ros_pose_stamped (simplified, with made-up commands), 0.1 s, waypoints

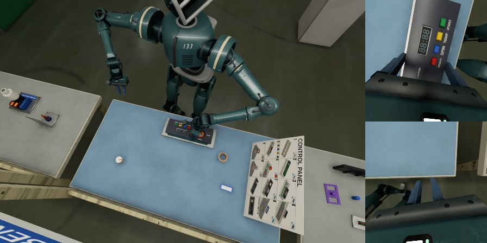R 367 -294 926, 31 14 -94, 44 -90 1, 24. L 352 212 871, 10 -36 -93, -97 -26 0, 98. Base. Camera 679 383 1873, -33 -22 -92, -51 86 -2
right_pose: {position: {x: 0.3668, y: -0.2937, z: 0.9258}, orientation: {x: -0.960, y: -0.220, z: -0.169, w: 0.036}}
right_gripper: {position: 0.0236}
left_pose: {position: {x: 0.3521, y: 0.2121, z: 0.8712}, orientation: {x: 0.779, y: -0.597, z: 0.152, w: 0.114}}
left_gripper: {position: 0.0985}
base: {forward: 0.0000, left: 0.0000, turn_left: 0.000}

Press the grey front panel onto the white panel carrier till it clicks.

right_pose: {position: {x: 0.3663, y: -0.2944, z: 0.9253}, orientation: {x: -0.960, y: -0.220, z: -0.169, w: 0.036}}
left_pose: {position: {x: 0.3520, y: 0.2122, z: 0.8710}, orientation: {x: 0.779, y: -0.598, z: 0.153, w: 0.110}}
left_gripper: {position: 0.1100}
base: {forward: 0.0005, left: 0.0001, turn_left: -0.001}
